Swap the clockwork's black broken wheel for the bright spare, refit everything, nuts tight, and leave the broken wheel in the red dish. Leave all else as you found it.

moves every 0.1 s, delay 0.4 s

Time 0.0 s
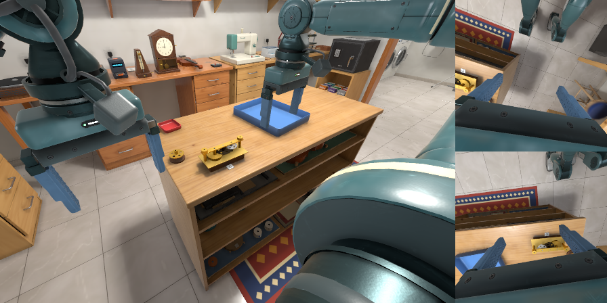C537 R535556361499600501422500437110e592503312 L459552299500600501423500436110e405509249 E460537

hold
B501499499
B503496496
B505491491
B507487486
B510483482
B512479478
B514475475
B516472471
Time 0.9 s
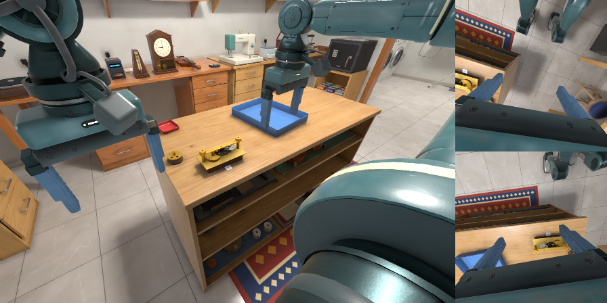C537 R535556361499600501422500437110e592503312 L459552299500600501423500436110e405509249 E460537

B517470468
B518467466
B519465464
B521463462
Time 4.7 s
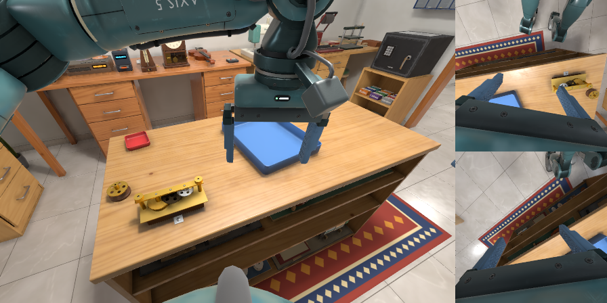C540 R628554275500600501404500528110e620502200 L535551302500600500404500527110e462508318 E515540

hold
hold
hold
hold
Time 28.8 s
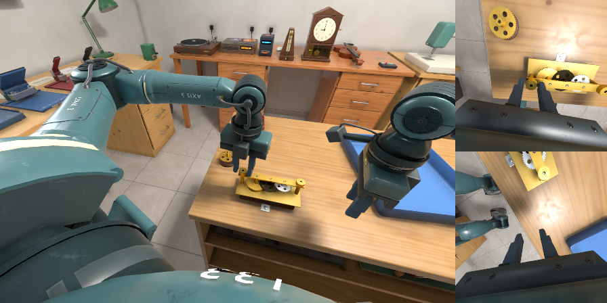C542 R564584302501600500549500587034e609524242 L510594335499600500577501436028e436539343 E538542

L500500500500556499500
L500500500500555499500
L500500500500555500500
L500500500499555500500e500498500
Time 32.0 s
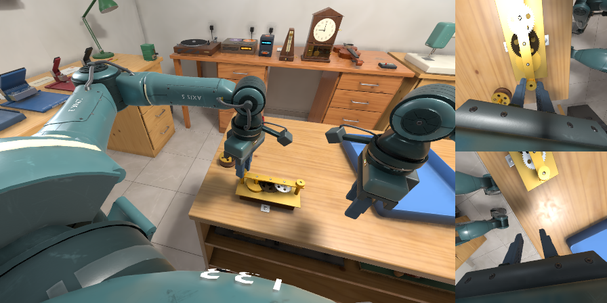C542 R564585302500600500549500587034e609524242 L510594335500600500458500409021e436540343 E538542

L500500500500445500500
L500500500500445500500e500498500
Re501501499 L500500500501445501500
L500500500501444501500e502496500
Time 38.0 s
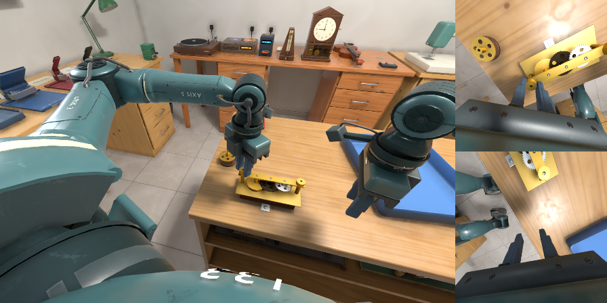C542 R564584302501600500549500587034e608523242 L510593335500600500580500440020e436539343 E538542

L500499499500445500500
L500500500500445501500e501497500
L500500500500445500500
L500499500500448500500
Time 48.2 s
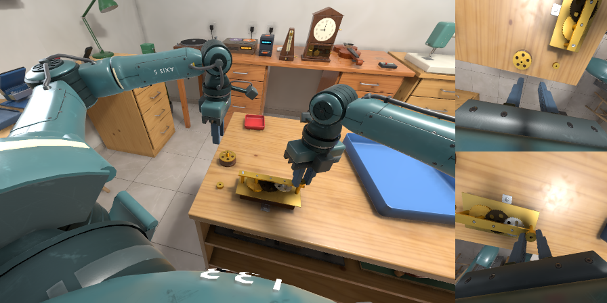C542 R547594325501600500598499517021e589539263 L493583358500600500475500403030e422537338 E538542

R499499500500556500500
R500499500500556499500
R500499500500555500500
R500500500500555500500e500498500
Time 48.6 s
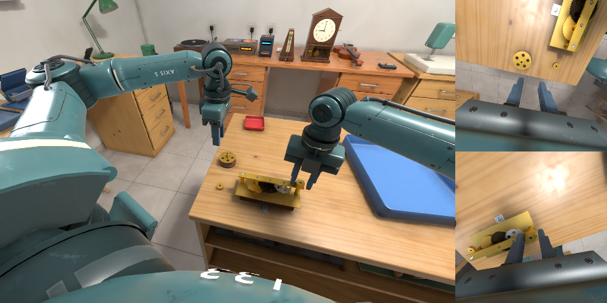C542 R548594325500600500573500432029e589538263 L493584358499600500475500403030e422537337 E538542

R500500501500556500500
R499500500500556500500e498496502
R500500500500555500500
R500500500500555499500
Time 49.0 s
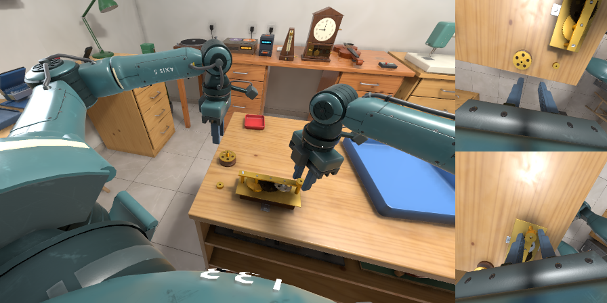C542 R548594325500600500509500400029e589537263 L493583358500600500475500403030e422537338 E538542

R500501500500555500500e499498501
R500500500500555500500
R501500500500556500500
R500500500500556500500e499497501
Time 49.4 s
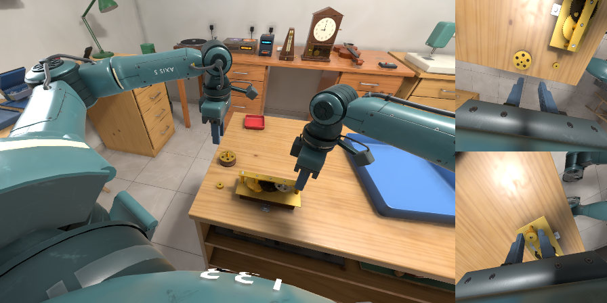C542 R548594325500600500432501427029e589536263 L493583358499600500475500403030e422537338 E538542

R500500500500555500500
R500500500500555500500e499494500
R500501499499555500500
R500499500500555500500
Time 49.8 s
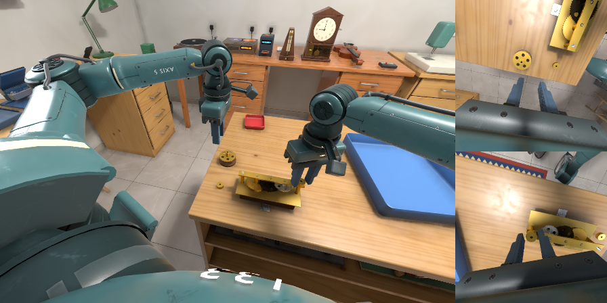C542 R548594325501600500401501512029e589535263 L493583358499600500475500403030e422537338 E538542

R500499500500556500500
R500500500500556500500e499494500
R500501500500555500500
R500500500500555499500
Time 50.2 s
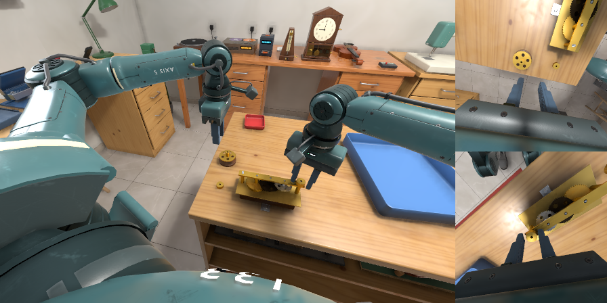C542 R547593325501600500442500582029e589533263 L493583358499600500475500403030e422537337 E538542

R500500500500552499483
R500500500500532500500
R500500500500507500500
R500500500500478500500e500499500
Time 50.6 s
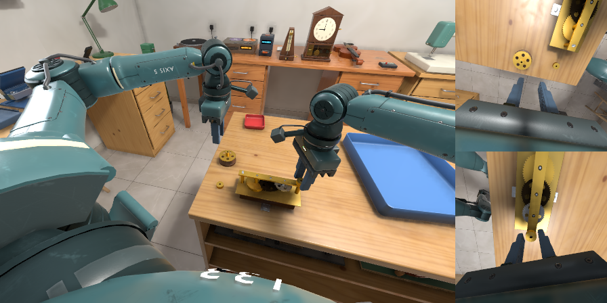C542 R548593325500600500512500599029e588531263 L493583358499600500475500403030e422537338 E538542

R500500500500455500500
R500500500500446501500
R500500500500445501500e501504500
R500500500500445500500
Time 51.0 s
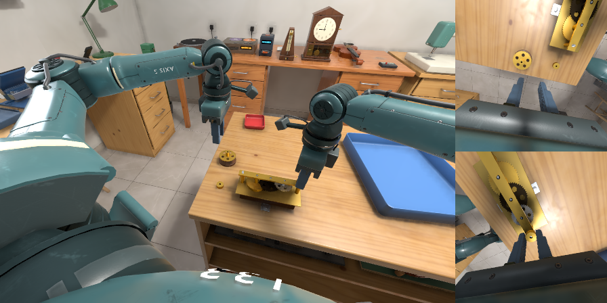C542 R547593325501600500543500590021e588531263 L493583358499600500475500403030e422537338 E538542

R500500500500445500500
R500500500500444500500e500501500
R500500500500444500500
R500500500500445500500
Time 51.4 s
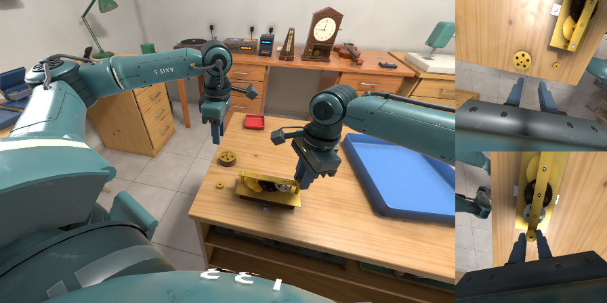C542 R547594325501600500456500590021e589533263 L493583358499600500475500403030e422537337 E538542

R500500500500445501500
R500500500500445501500e500502501
R501500500500445500500
R501500500500444500500
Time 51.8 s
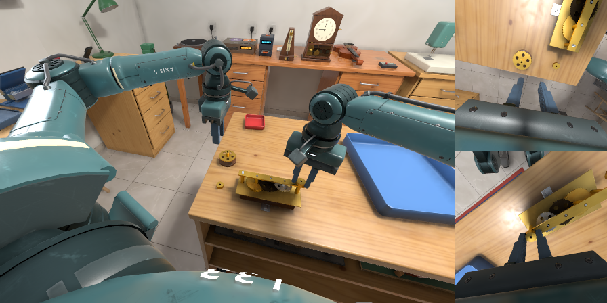C542 R547594325501600500407501537021e589534263 L493583358499600500475500403030e422537337 E538542

R501500500500444500500e500501500
R501500500500445500500
R501500500500445500500
R501500500500445500500e500500500
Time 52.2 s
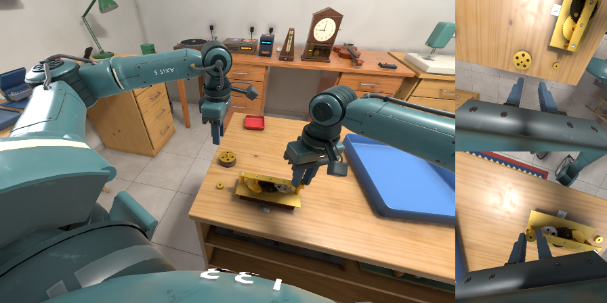C542 R547594325501600500415501447021e589537263 L493584358500600500475500403030e422537337 E538542

R501500500500445500500
R501500500500445500500
R501500500500445500500
R501500500500444500500e500499500
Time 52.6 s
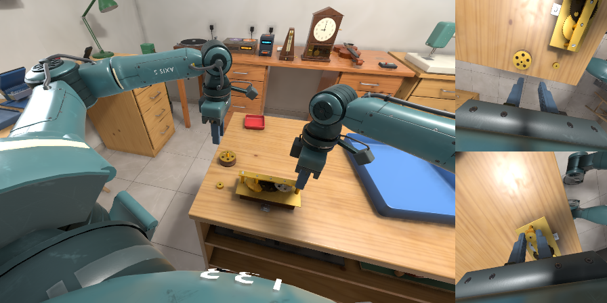C542 R547594325501600500472500404021e589537263 L493583358499600500475500403030e422537338 E538542

R501500500500444500500
R501500500500445500500
R501500500500445500500
R501500500500445500500e500499500
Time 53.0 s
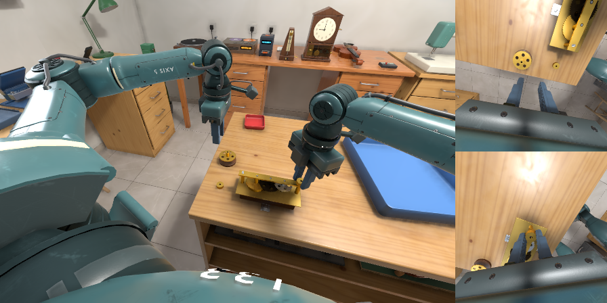C542 R547593325501600500561500421021e589537263 L493583358500600500475500403030e422537338 E538542

R501500501500449500500
R501500501500468500500
R501500500500488500500
hold
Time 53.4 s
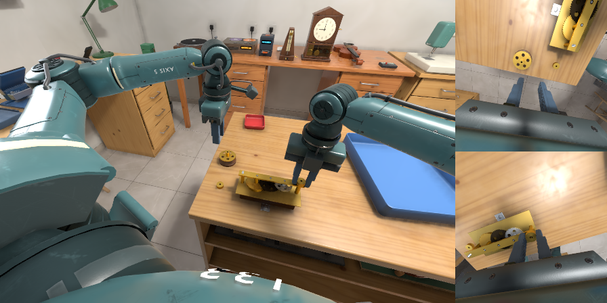C542 R547593325501600500598499482021e589538263 L493583358500600500475500403030e422537338 E538542

hold
R500500500500524500510
R500500500500547500507e500498500
R500500500500555500500
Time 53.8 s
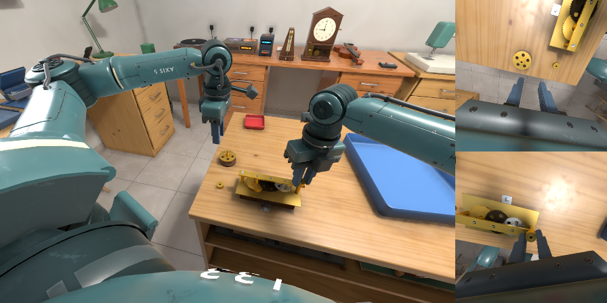C542 R547593325501600500598499522021e589538263 L493583358500600500475500403030e422537337 E538542

R500499500500556500500
R500500500500556500500e500497500
R500500500500555499500
R500500500500555499500
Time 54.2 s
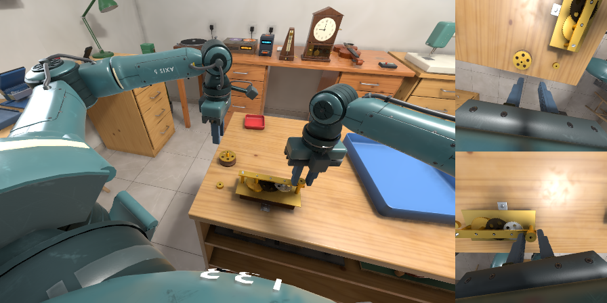C542 R547594325500600500594500467028e589538263 L493583358499600500475500403030e422537338 E538542

R499500500500555500500e499498501
R500500500500555500500
R500500500500556500500
R500500500500556500500e499498501
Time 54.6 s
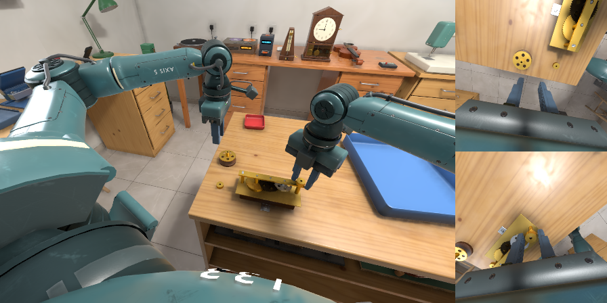C542 R548593325501600500539500408028e589537263 L493583358499600500475500403030e422537337 E538542

R500500500500555500500
R500500500500555500500e499497501
R500500500500555500500
R500500500500555500500e499497501
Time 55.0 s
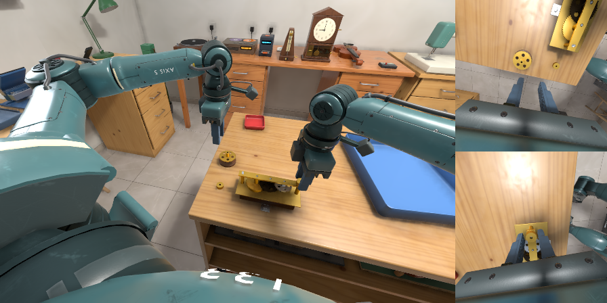C542 R547594325500600500467500406028e589537263 L493584358499600500475500403030e422537337 E538542

R500500500500556500500
R500500500500556500500e499497501
R500500500499555500500
R500500500500555500500e499495500
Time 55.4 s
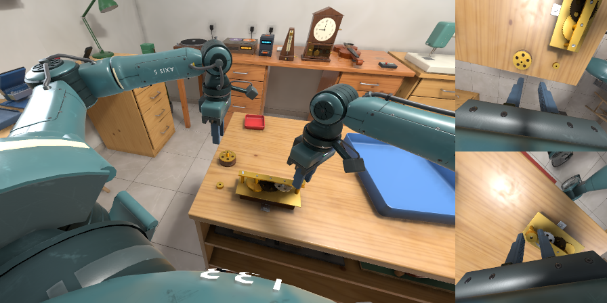C542 R547593325500600500408501461028e589535263 L493583358499600500475500403030e422537337 E538542

R500500500500555500500
R500499500500555500500
R500500500500556500500
R500500500500556499500e499495500
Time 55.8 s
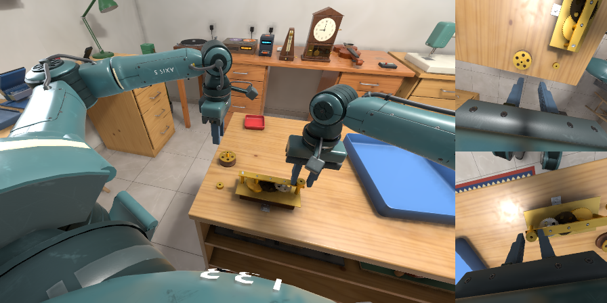C542 R548594325500600500409500542028e589534263 L493584358499600500475500403030e422537338 E538542

R500500500500555499500
R500500500500555500500e499493500
R500501500500552500484
R500500500500532500500
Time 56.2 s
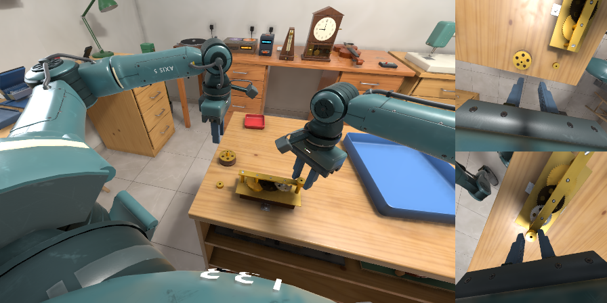C542 R547593325501600500481500598028e589532263 L493583358499600500475500403030e422537337 E538542

R500500500500507500500
R500500500500478500500
R500500500500455500500
R500500500500446501500e501504500
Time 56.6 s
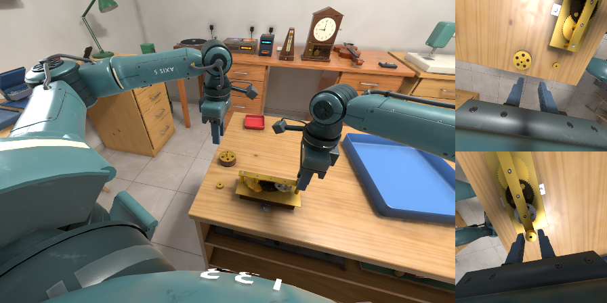C542 R547594325501600500545500589022e588531263 L493583358499600500475500403030e422537338 E538542

R500500500500445501500
R500500500500445500500
R500500500500445500500e500501500
R500500500500444500500
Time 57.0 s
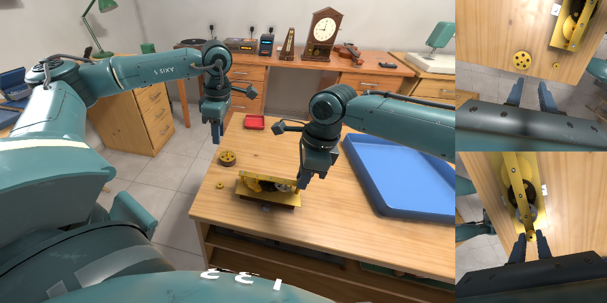C542 R547593325501600500495500600021e589532263 L493583358499600500475500403030e422537338 E538542

R500500500500444500500
R500500500500445501500
R500500500500445501500e500500500
R501500500500445500500
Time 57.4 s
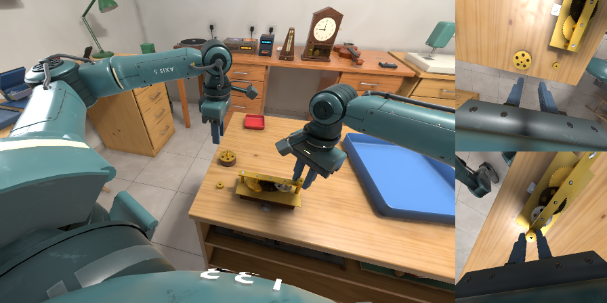C542 R547593325501600500430500572021e589533263 L493583358500600500475500403030e422537337 E538542

R501500500500445500500
R501500500500445500500
R501499500500444500500e500500500
R501499500500444500500
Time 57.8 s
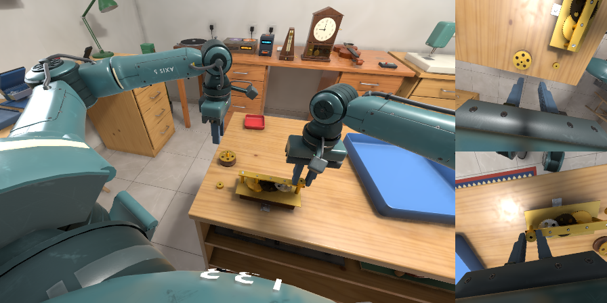C542 R547593325500600500401500486021e589534263 L493583358500600500475500403030e422537338 E538542

R501500500500445500500
R501499500500445500500
R501499500500445500500e501500499
R501499500500445500500
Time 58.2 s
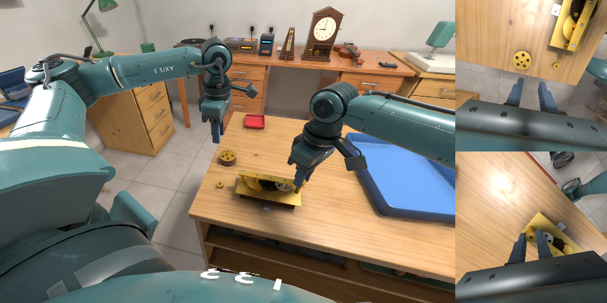C542 R547593325500600500436500423021e589535263 L493583358500600500475500403030e422537337 E538542

R501500500500445500500
R501499500500444501500e501500499
R501499500500444501500
R501499500500445500500
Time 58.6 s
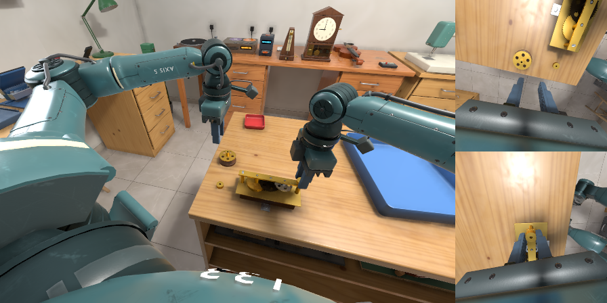C542 R547593325501600500514500401021e589537263 L493583358500600500475500403030e422537337 E538542

R501499500501445500500e500500501
R501499500501445500500
R501499500500449500500
R501499500500468500500
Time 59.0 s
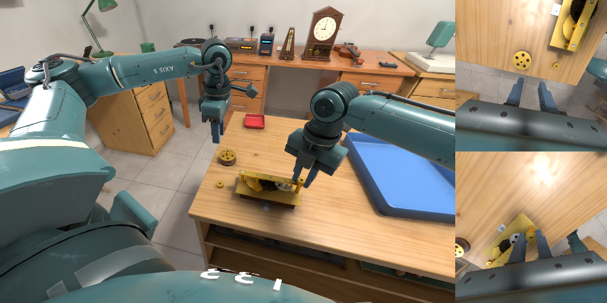C542 R547592325500600500588499453021e589537263 L493582358500600500475500403030e422536337 E538542

R501500500500488500500
hold
hold
R500500500500524500510e499496501
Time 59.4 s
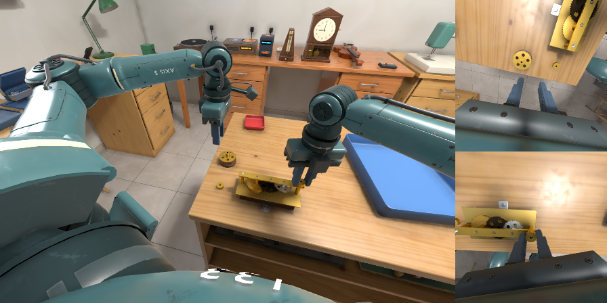C542 R547594325501600500599499516021e589539263 L493584358499600500475500403030e422537337 E538542

R500500500500547500507
R500499500500555500500
R500500500500556500500e499497501
R500500500500556500500
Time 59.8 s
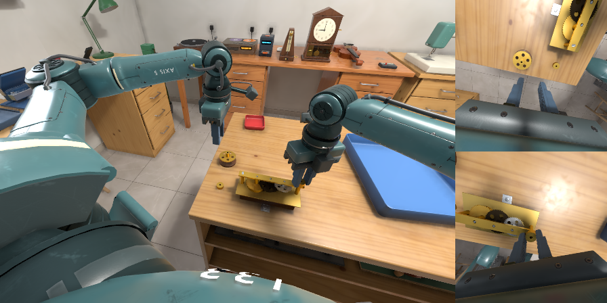C542 R548594325501600500600499508024e589539263 L493584358500600500475500403030e422537337 E538542

R500500500500555499500
R499500500500555500500e499498501
R499500500500555500500
R500500500500555500500
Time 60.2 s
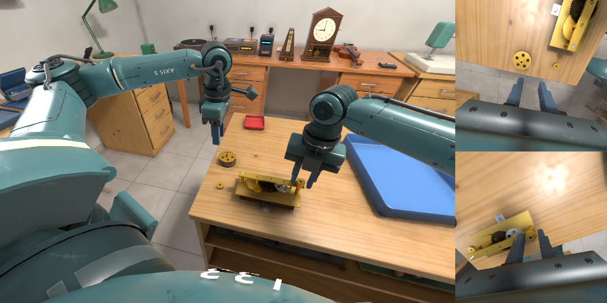C542 R548593325500600500579500439028e589537263 L493583358499600500475500403030e422537337 E538542

R500500500500556500500e499497501
R500500500500556500500
R500499500500555500500
R500500500499555500500e499496500
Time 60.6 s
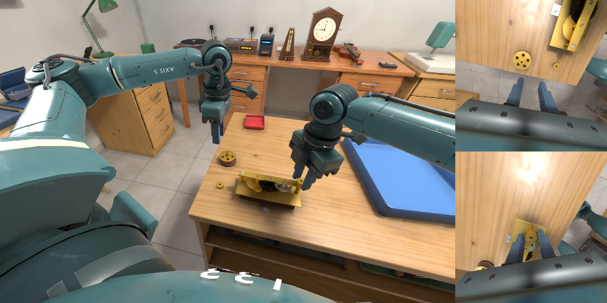C542 R547593325500600500509500400028e589537263 L493583358499600500475500403030e422537338 E538542

R500500500499555500500
R500500500500555499500
R500500500500556499500
R500500500500556500500e500497500
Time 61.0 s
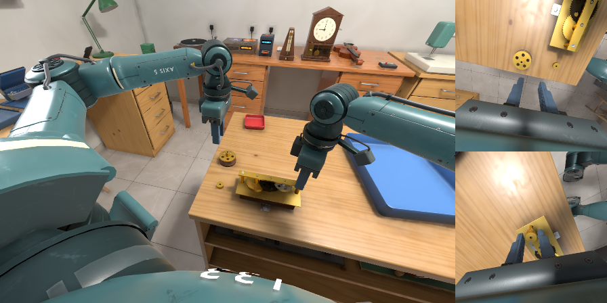C542 R547593325500600500425500434028e589535263 L493583358499600500475500403030e422537338 E538542

R500500500500555500500
R500500500500555500500
R500501500500555500500e499495500
R500500500500556500500
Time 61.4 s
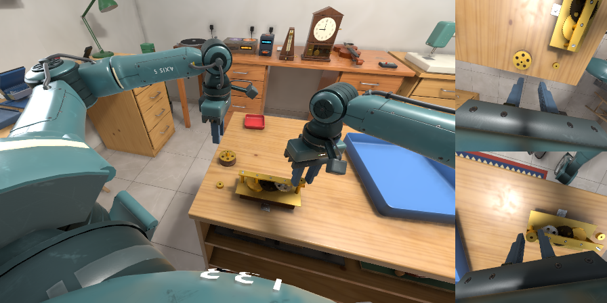C542 R547593325501600500401501512028e589535263 L493583358500600500475500403030e422537337 E538542

R500499500500556500500
R500499500500555500500
R501500500500555499500e499495500
R500500500500555499500
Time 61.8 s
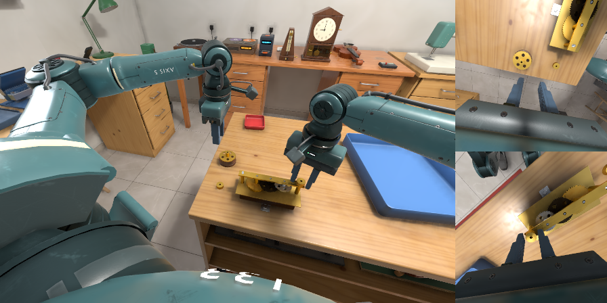C542 R547593325500600500443500582028e589532263 L493583358499600500475500403030e422537337 E538542

R500500500500552500484
R500501500500532500500
R500500500500507500500
R500500500500478500500e500499500
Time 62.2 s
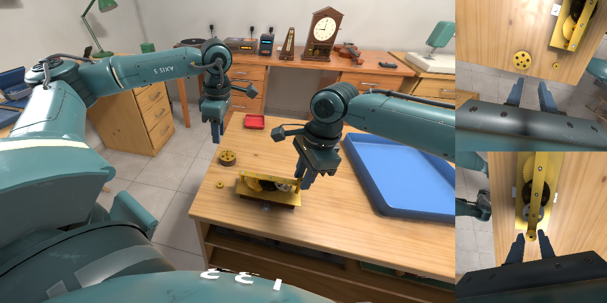C542 R548593325501600500512500599028e588531263 L493583358500600500475500403030e422537337 E538542

R500500500500455500500
R500500500500446501500
R500500500500445501500e501503500
R500500500500445500500
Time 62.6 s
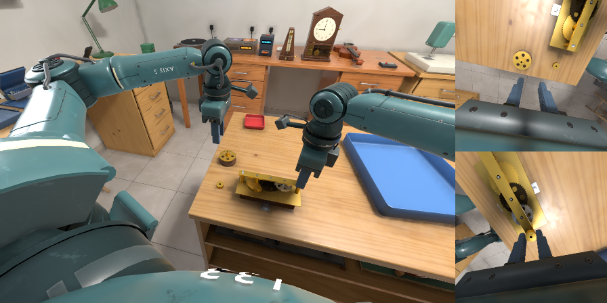C542 R547593325501600500543500590021e588531263 L493583358499600500475500403030e422537338 E538542

R500500500500445500500
R500500500500445500500
R500500500500444500500e500501500
R500500500500444500500
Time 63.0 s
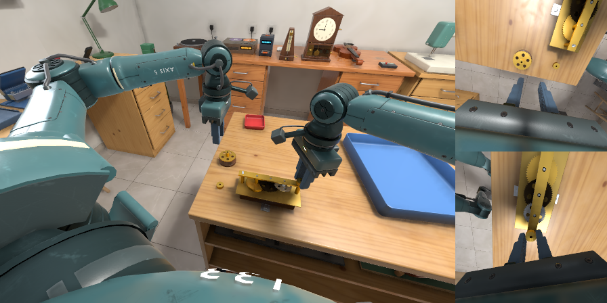C542 R548593325501600500456500590021e589533263 L493583358499600500475500403030e422537337 E538542

R500500499500445500500
R500500499500445501500e501503500
R500500499499445501500
R501500500500445500500
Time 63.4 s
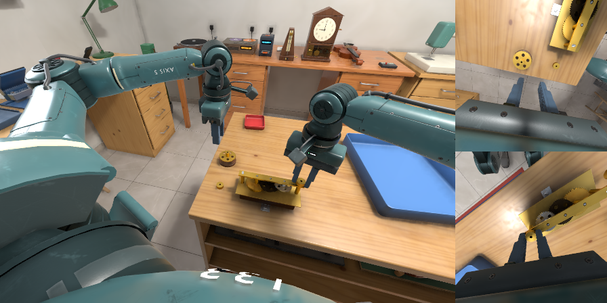C542 R547593325501600500404501527021e589534263 L493583358499600500475500403030e422537337 E538542

R501500500500444500500e500501500
R501500500500444500500
R501500500500445500500
R501500500500445500500e500501500
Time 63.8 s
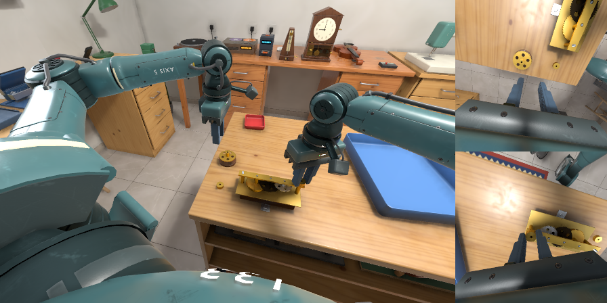C542 R547593325500600500410500456021e589536263 L493583358499600500475500403030e422537337 E538542

R501500500500445500500
R501500500500445500500
R501500500500445500500e500500500
R501500500500445500500
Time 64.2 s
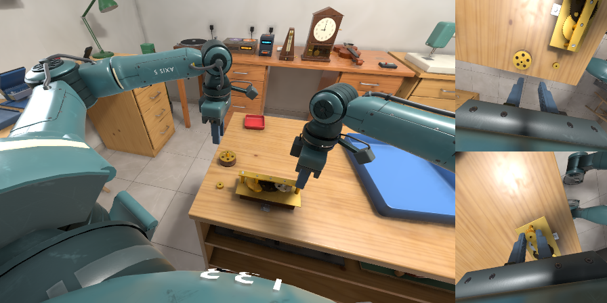C542 R547593325500600500483500402021e589537263 L493583358499600500475500403030e422537338 E538542

R501500500500445500500
R501500501500444500500e499500501
R501500501500444500500
R501500501500445500500
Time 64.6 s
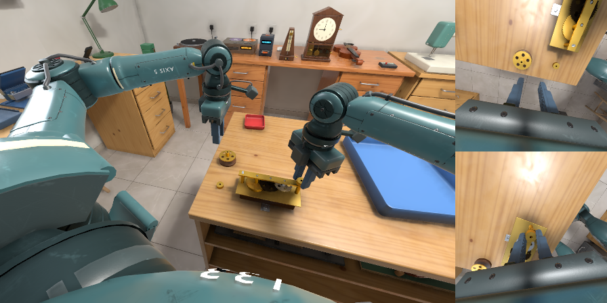C542 R547593325501600500561500421021e589538263 L493583358500600500475500403030e422537338 E538542

R501500501500449501500
R501500501500468501500
R500500501501488500500
hold
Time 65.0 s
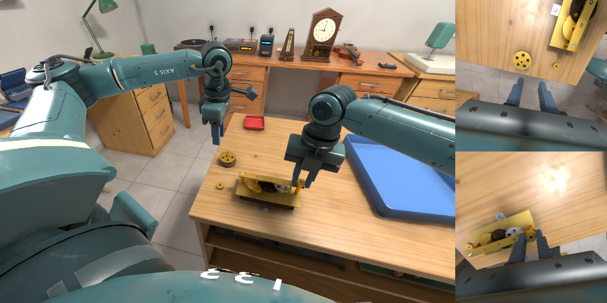C541 R547594325501600500600499492021e589539263 L493584358500600500475500403030e422537338 E538542

hold
R501500501500524500510e499495501
R501500501500547500507
R500500500500555500500
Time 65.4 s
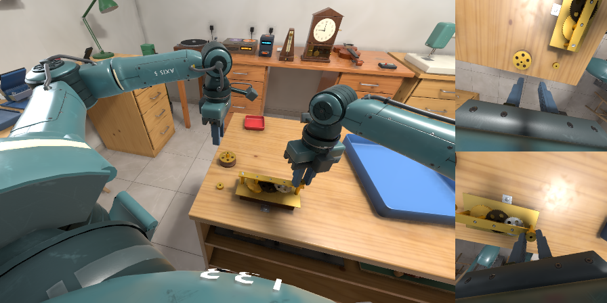C542 R547594325501600500598500522021e589540263 L493584358499600500475500403030e422537338 E538542

R499500499500556500500e500498500
R499500500500556499500
R500500500500555499500
R500500500500555500500e500497500
